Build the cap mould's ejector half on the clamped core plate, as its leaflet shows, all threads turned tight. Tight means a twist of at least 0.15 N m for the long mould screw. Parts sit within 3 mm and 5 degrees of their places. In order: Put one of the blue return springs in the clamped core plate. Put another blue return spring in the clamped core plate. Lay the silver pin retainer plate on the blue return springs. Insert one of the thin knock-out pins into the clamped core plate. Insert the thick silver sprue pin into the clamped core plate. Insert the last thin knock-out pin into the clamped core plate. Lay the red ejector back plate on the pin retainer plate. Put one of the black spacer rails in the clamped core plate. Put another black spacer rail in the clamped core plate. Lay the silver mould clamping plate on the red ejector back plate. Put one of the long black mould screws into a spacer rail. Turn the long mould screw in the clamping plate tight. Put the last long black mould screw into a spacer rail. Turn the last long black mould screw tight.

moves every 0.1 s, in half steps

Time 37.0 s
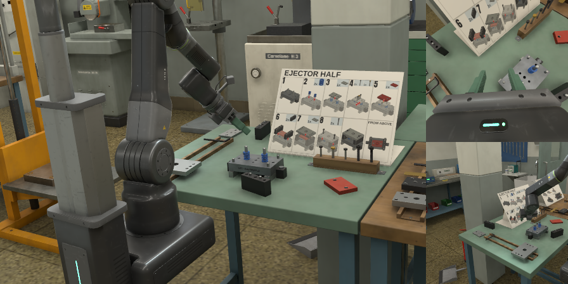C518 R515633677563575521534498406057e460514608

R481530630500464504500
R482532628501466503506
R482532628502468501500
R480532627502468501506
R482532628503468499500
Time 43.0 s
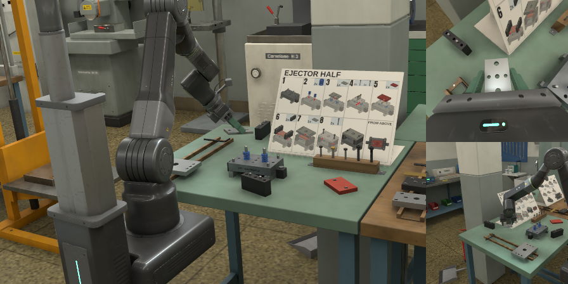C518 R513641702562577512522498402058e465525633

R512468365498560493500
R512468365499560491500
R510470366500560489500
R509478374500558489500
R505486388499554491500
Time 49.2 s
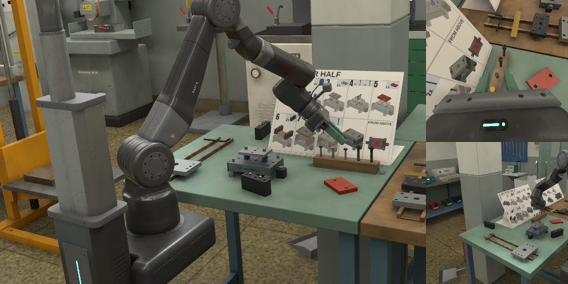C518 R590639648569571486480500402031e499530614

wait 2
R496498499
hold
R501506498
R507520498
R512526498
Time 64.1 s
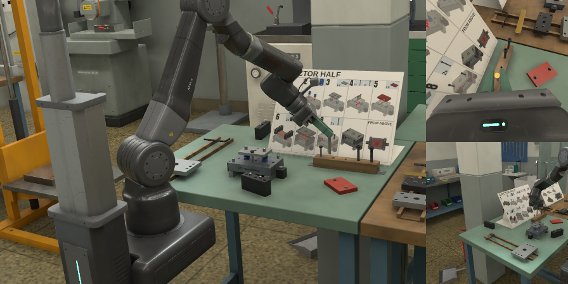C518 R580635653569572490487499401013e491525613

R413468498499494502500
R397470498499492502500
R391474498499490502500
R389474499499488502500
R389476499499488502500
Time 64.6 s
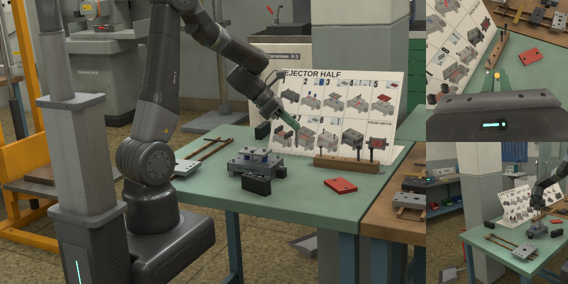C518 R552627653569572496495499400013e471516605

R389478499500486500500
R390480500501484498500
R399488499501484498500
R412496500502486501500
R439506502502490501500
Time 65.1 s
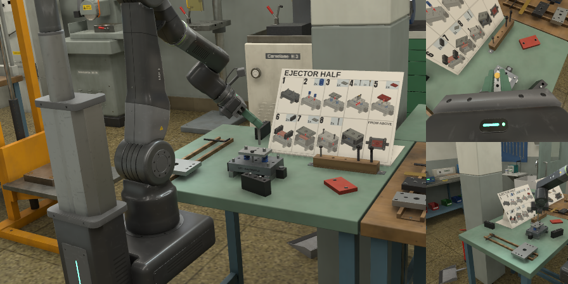C518 R524623652570572506509499400013e454511592

R465514501500494500500
R487514501500496500500
R496510500
hold
hold
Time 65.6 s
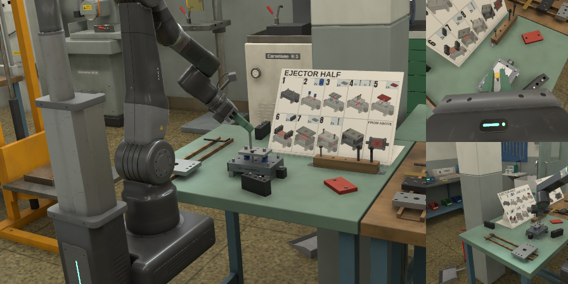C518 R520626652569571508513499401013e453511593

hold
hold
hold
hold
hold
R503500499
hold
R500500500
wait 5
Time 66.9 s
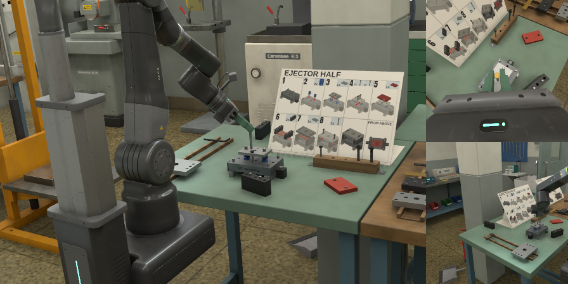C518 R520626652569571508513499401013e454511593

R503500499
R506500500
R508500501497500501500
R508500501
R509500499
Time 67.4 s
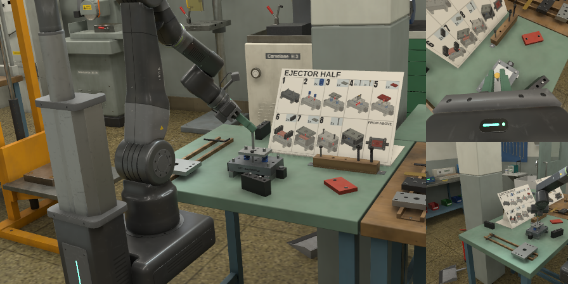C518 R522626653569572507512498401013e454511594

R509500499
R506500500
R502504501
R500506500
R498508499
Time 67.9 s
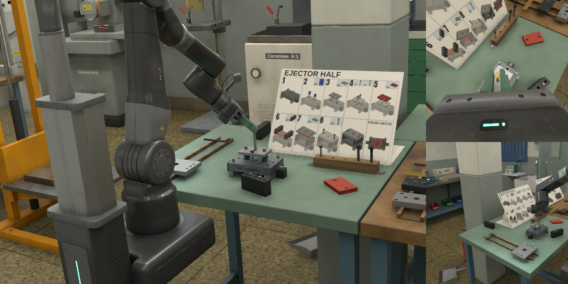C518 R523627653569572508513498401013e456512595

R498508499
R498510499
R500510500
R500510500
R499510497
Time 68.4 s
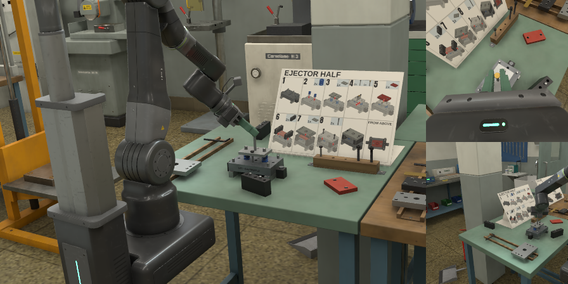C518 R523630653569572508513498401013e457512598

R499510497
R500510500
R500510500497500501500
R498510499
R498510499500500500500
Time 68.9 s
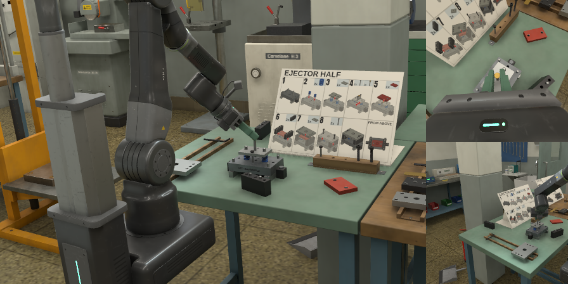C518 R523633653569572507513497401013e459513600

R500510500
R500510500
R498510499
R498510499
R500510500
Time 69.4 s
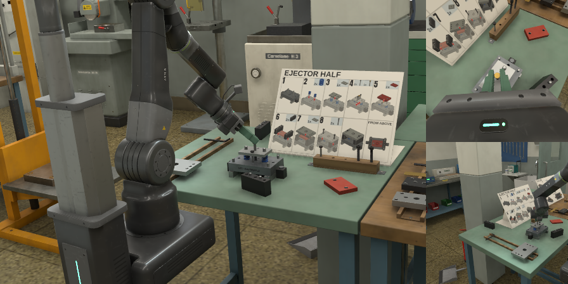C518 R523636653569572507513498401013e460514603

R501510498
R499510497
R498510499
R500510500
R501510498
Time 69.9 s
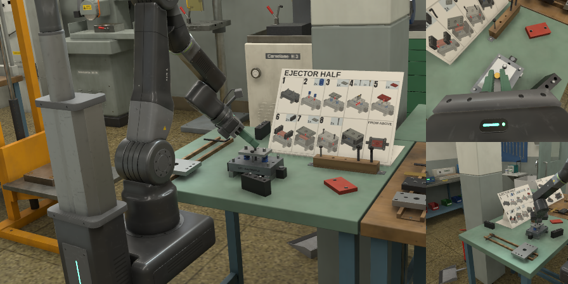C518 R523639653569572507513498401013e462514606

R501510498
R498510499
R498508499
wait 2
R501500498500500500513
hold
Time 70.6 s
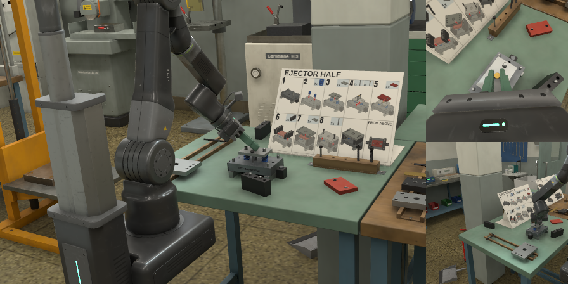C518 R523641653569572507513498401013e463515609

hold
hold
hold
hold
hold
hold
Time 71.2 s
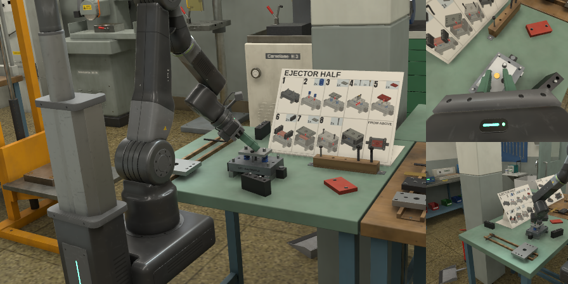C518 R523641653569572507513498401025e463515609

R500482500500502500500
R508464501500506500503
R543466504502512501500
R584480510502516501500
R607492512500516500500
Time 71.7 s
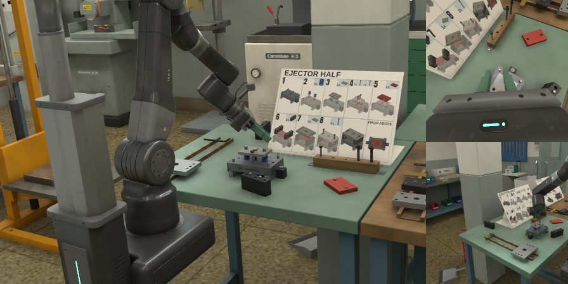C518 R536635654569573501503498400028e465515606

R611498512500514500503
R613500512503512499500
R611504514503510499500
R603508512501508498500
R589514509501506496500
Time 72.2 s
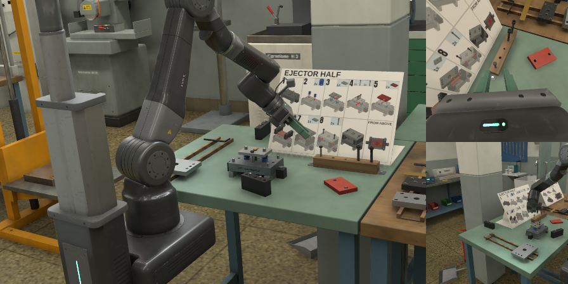C518 R566636658569573494493499400030e483522614

R561518505
R535518503501502498500
R514510501
hold
hold
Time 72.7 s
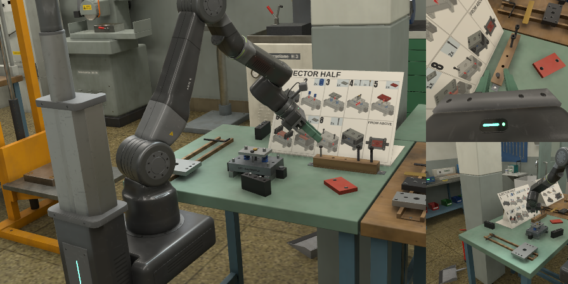C518 R573640659569572494491500400030e490526617

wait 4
R496498499
hold
hold
hold
R501512496
R506524496
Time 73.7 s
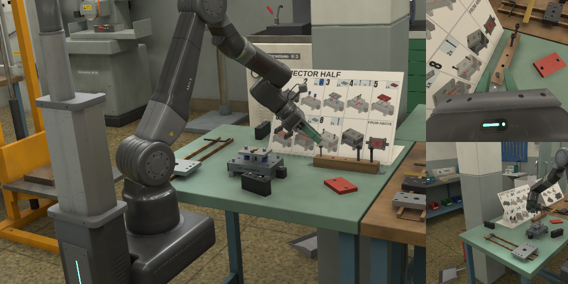C518 R573642659569572494491500400030e491527618

R510526497
R507520498
R503510497
hold
R498500499
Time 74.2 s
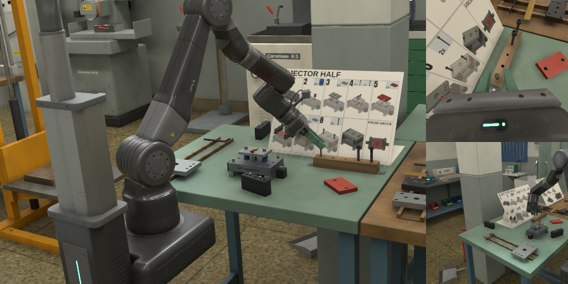C518 R575646658569572494491500400030e494529620

R497500501500500500471
hold
hold
hold
hold
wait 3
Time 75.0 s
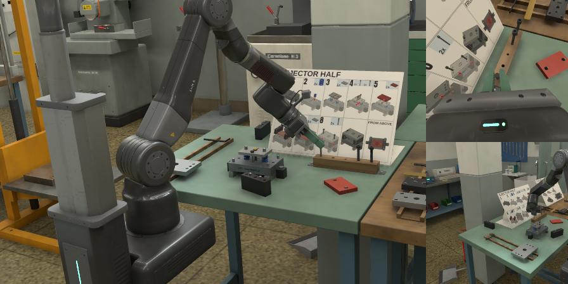C518 R575646659569572494491500400011e494529620

R498486499
R498474499
R499462497
R494454498
R481456499500498500500
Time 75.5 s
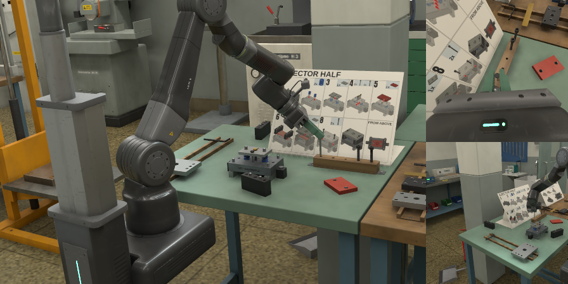C518 R574637658569572494491500400011e490526616

R462462498500496500500
R435466496499494502500
R412464495499492502500
R396466496500490500500
R390468495500488500500
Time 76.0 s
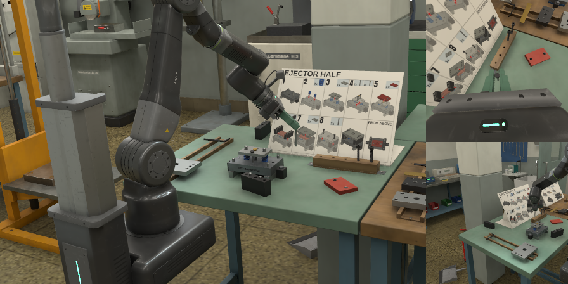C518 R553628658569572499499500400011e475518608

R388472495499488502500
R388474495499486502500
R398482496500486500500
R411490497503486499500
R437504497502490501500
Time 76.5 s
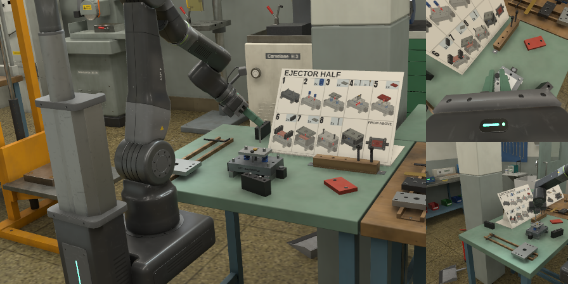C518 R527623656569572508511500401011e456512595

R464514499500494500500
R485516500
R496510500
hold
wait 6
R500500500
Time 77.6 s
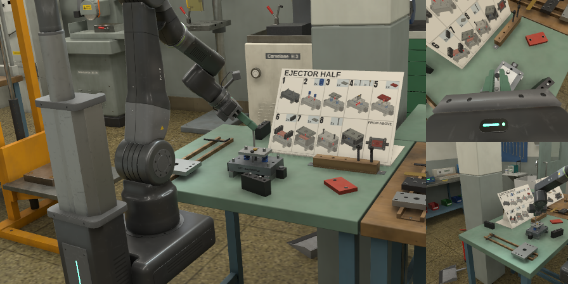C518 R523626656569572509513500401011e455512595

hold
hold
R501500498
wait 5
R502500501
R504500501
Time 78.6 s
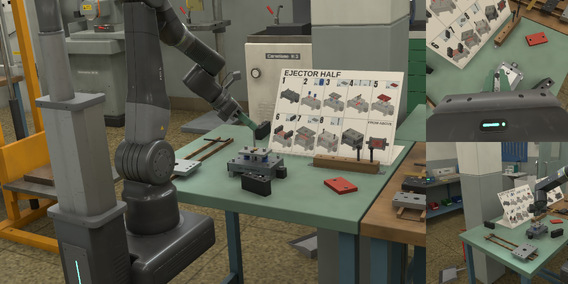C518 R523626656569572509514500401011e456512596

R506500500
R508500501
R508500501
R506498500498500499500
R504500500
